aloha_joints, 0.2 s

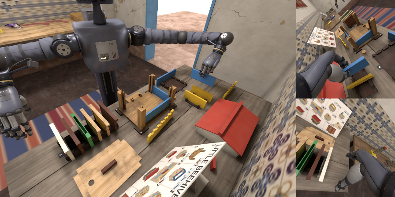R joints 1 87 18 120 78 -76 30, 456 -406 223, 0 0 -100, 100 0 0, 96, tips 15 -12 123, 21 106 124, 4 106 125, -13 107 122, -28 104 102. L joints 73 75 -56 74 117 -96 -72, 481 476 196, 0 0 -100, -26 97 0, 5, tips 15 -35 124, 23 -56 126, 6 -56 125, -10 -42 57, -22 -41 52. Torso joints 632. Base. Camera 932 -188 635, -63 38 -67, 49 87 4
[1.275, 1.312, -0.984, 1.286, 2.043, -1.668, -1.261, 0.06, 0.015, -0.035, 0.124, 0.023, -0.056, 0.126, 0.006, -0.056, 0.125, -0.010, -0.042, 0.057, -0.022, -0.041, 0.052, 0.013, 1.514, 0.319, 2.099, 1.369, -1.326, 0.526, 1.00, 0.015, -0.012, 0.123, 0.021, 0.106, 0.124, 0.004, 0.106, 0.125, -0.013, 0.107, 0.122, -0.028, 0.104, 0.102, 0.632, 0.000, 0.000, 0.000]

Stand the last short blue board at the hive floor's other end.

[1.312, 1.309, -0.970, 1.430, 2.057, -1.642, -1.100, 0.00, 0.016, -0.047, 0.120, 0.022, -0.050, 0.123, 0.006, -0.051, 0.123, -0.011, -0.042, 0.056, -0.021, -0.041, 0.052, 0.014, 1.515, 0.318, 2.099, 1.369, -1.324, 0.526, 1.00, 0.015, -0.012, 0.123, 0.021, 0.106, 0.124, 0.004, 0.106, 0.125, -0.013, 0.107, 0.122, -0.028, 0.104, 0.102, 0.632, 0.000, 0.000, 0.000]
